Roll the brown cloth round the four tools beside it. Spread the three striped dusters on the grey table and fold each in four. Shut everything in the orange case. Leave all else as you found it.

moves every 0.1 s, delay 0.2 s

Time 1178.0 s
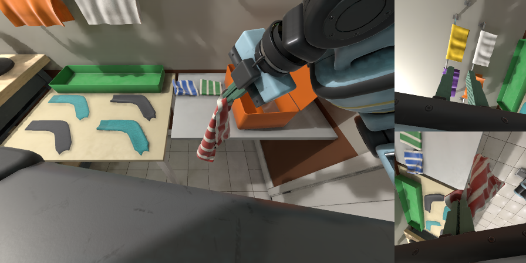C557 R518553310469590532543543421002e597549285 L398483306518507598500600493023e357531205 E509557

hold
L501502503499500499500
L504507508498502498500
L507514515496504496500e497500512
L511521521493505494500e495501519
L517528527490507492500e493502525
L523535531488508491500e493502530
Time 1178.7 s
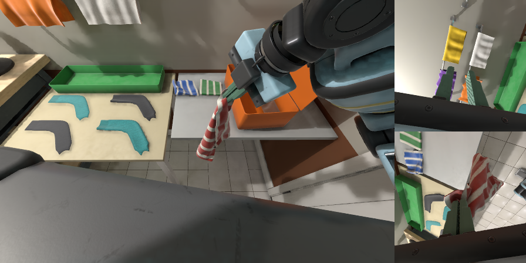C557 R518553310469590532543543421002e597549285 L401487311522511597504599488023e356531210 E509557

L528541533486509490500e494501534
L534548533484510490500e495503538
L541554531482510490500e497502542
L546560527480510491500e500502545
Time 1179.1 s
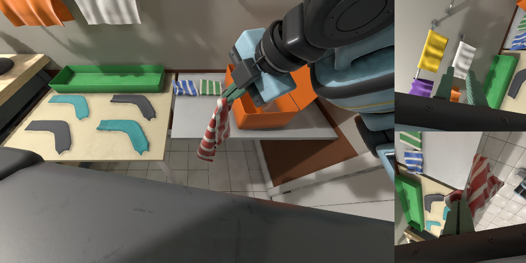C557 R518553310469590532543543421002e597549285 L411504324536524590515594468023e353532225 E509557

L550564522479510492500e502503546
L553567515478510493500
L554568507477509494500
L552567499477509496500
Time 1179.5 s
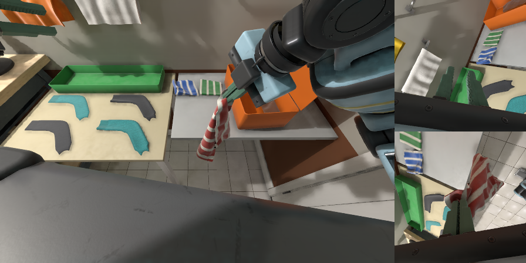C557 R518553310469590532543543421002e597549285 L432530335554543573520577440023e354533245 E509557

Re499500500 L551567491478508498500e513504542
L546563485479507500500e514502539
L543561480480507501500e515501537
L535555478482506502500e514503531
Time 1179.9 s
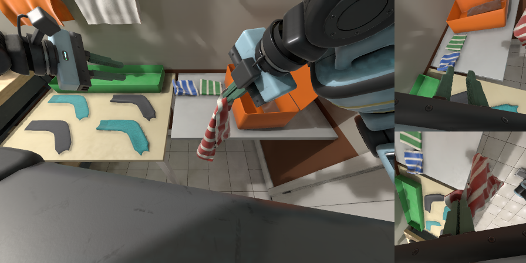C557 R518553310470590532543543421002e597549285 L453558334564560549515552416023e359535263 E509557

L527545478485505502500e514503526
L521538479487504503500e512502522
R500500500 L515529482490503503500e509502516
L510520487493503502500e508501512
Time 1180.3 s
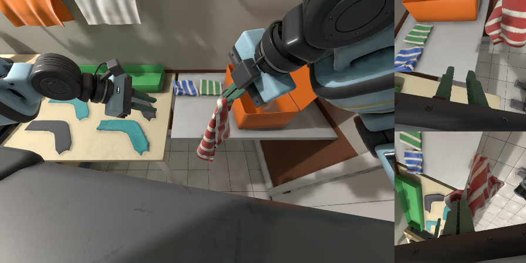C557 R518553310469590532543543421002e597549285 L468581324565571526506529404023e365536275 E509557

L506513491496502501500
L503506496
L501501499499500500500
hold
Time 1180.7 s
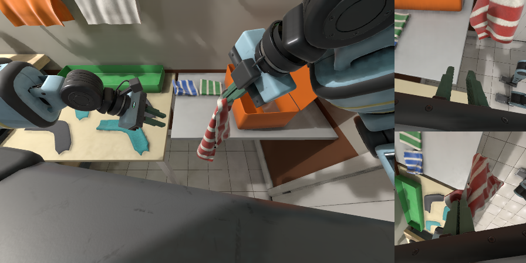C557 R518553310469590532543543421002e597549285 L472588319564575517502520402023e367537278 E509557

hold
hold
hold
R500499500500498499500e503494499
R500499501501496498500e504490499
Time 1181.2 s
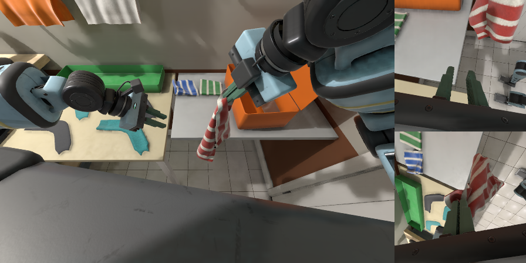C557 R518553310469590532543543421002e597549285 L472588319564575516502519402023e368537278 E509557

R501499503502493497500e508486498
R501499503503489497500e509484497
R501497504505487496500e510482496
R501497504505487495500e505487498
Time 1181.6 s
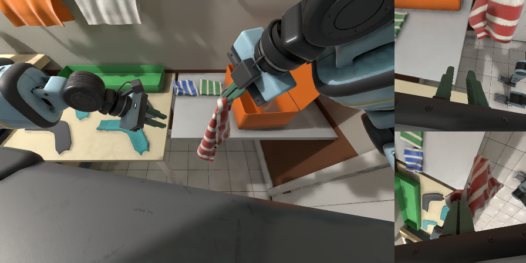C557 R518553311470590532551543425002e600543284 L472589319564575516502519402023e368537279 E509557

R501498503504487495500e502494499
R500499503504486496500
R501498504505486495500
R501498504505486495500
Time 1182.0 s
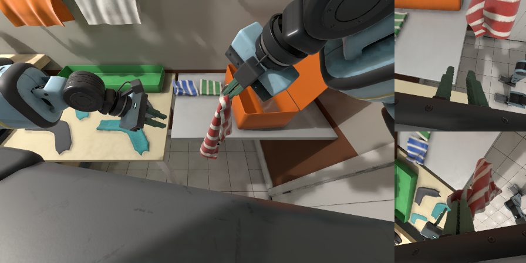C557 R519552312470590532567544440002e602540284 L472589319564575516502520402023e368537279 E509557

R501497504504486495500
R501498504504487495500
R501498504505486495500
R501498503505486495500
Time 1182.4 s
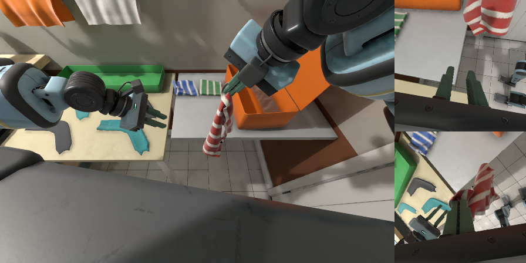C557 R519551314470590531581542459002e602539284 L472589319564575516502519402023e368537279 E509557

R501498503504487495500
R501498504504487495500
R500498504504486495500
R501498504505486495500
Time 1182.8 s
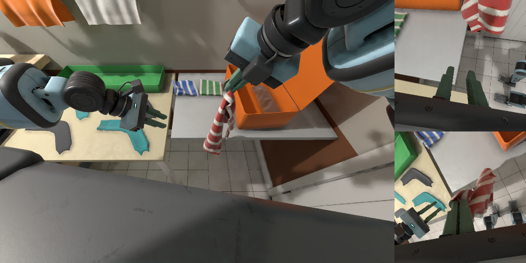C557 R520551316470590532590537479002e601538284 L472589319564575516502520402023e368537279 E509557

R501498504505486495500
R501498504504486496500
R500498503504486496500
R501498504505487495500
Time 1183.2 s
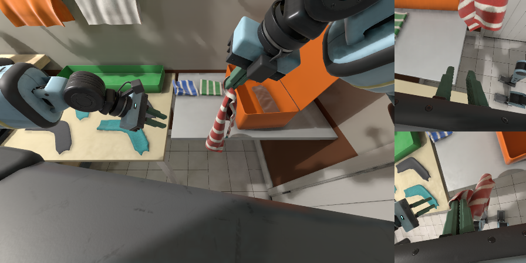C557 R520550318470590532595531501002e601538284 L472589319564575516502520402023e368537279 E509557

R501498504505487495500
R501498504505486495500
R501498504505486495500
R501498504504486495500
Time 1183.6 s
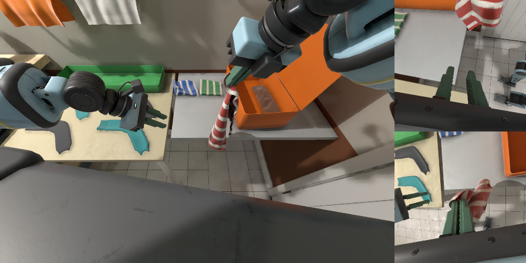C557 R520549319470590532595524522002e601537284 L472589319564575516502520402023e368537279 E509557

R501498503504487495500
R500498503504488496500
R500499502503491497500
R500499502502494498500
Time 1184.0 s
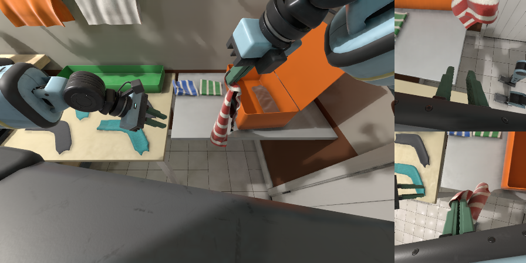C557 R521548321470590532589515542002e601536284 L472589319564575516502519402023e368537279 E509557

hold
R500500500
hold
hold
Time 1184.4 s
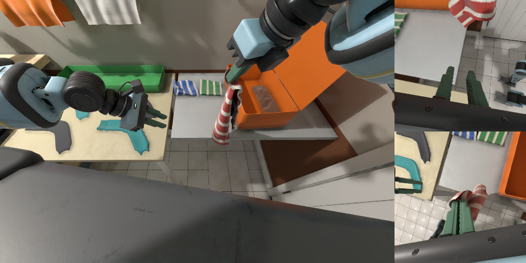C557 R521548321470590532586511549002e601536284 L472589319564575516502519402023e368537279 E509557

hold
B507501500
B521503500
B536506500
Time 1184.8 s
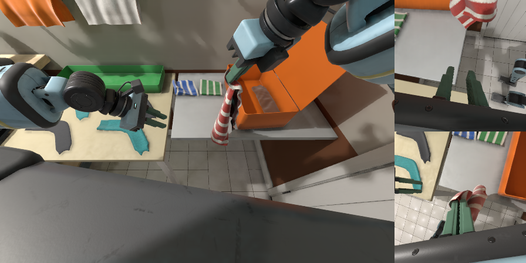C557 R521548322470590532586511549002e601536285 L472589319564575517502520402023e368537280 E509557

B547508500
B550508501
B545507501
B532506500
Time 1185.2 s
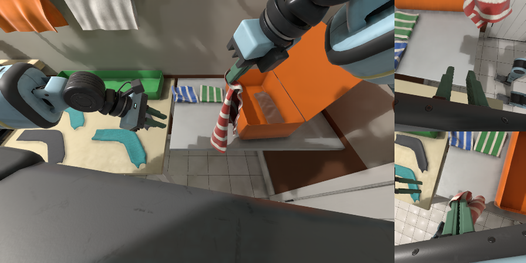C557 R521548321470590532586511549002e601536283 L472589319564575516502519402023e368537278 E509557

B516503500
L499498497501500500500
L500498496
hold
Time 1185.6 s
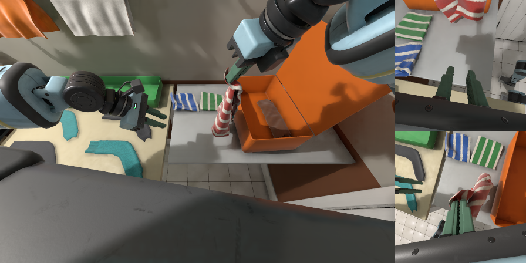C557 R521548321470590532586512549002e601536283 L472589319564575516502519402023e368537278 E509557

hold
hold
hold
hold
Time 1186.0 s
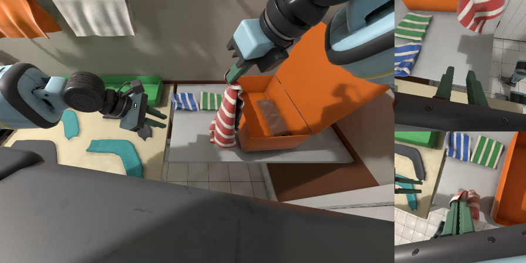C557 R521548321470590532586511549002e601536284 L472589319564575517502520402023e368537278 E509557

hold
hold
hold
hold
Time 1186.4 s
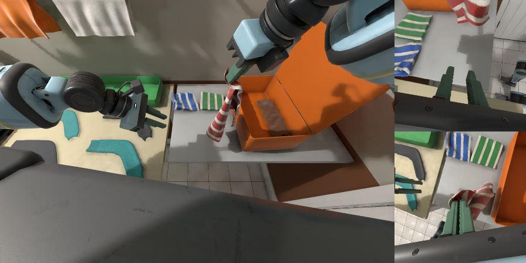C557 R521548321470590532586511549002e601536284 L472589319564575517502520402023e368537279 E509557

hold
hold
hold
hold
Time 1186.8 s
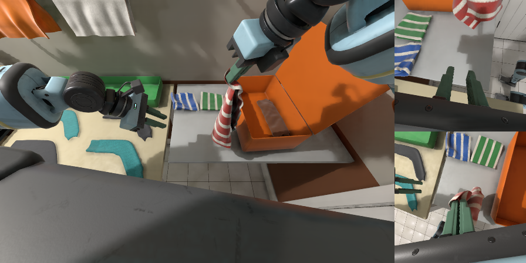C557 R521548321470590532586511549002e601536284 L472589319564575517502520402023e368537279 E509557

hold
hold
hold
hold
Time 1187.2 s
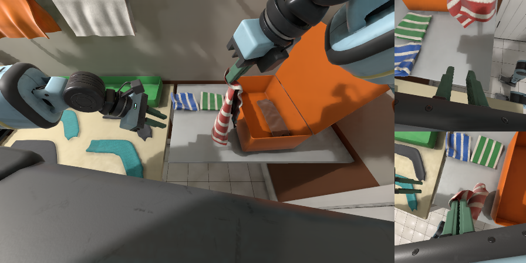C557 R521548321470590532586511549002e601536284 L472589319564575517502520402023e368537279 E509557

hold
hold
hold
hold
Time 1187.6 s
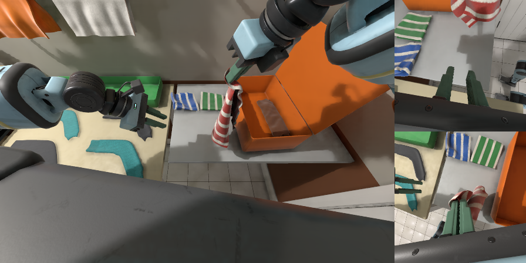C557 R521548321470590532586511549002e601536284 L472589319564575517502520402023e368537279 E509557

hold
hold
hold
hold
